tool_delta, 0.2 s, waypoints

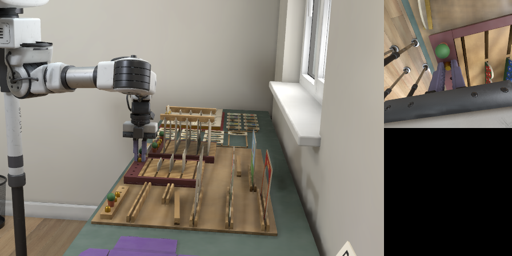R -161 478 1668, 0 100 0, 100 0 -8, 14. Base. Camera 526, 1 22 98, 100 -3 0

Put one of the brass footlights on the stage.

R500500501500500500513 B500500500
